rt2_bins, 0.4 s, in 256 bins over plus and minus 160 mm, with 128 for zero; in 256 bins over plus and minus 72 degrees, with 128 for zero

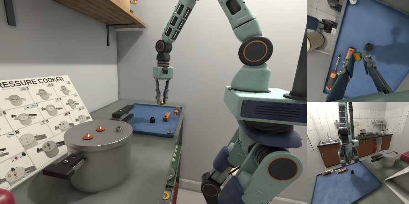R 410 -124 930, 1 0 -100, 81 59 0, 24. Base. Camera 235 719 1124, 25 -94 -23, -97 -26 2

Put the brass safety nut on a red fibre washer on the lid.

0 139 211 145 128 128 154 255 128 128 128
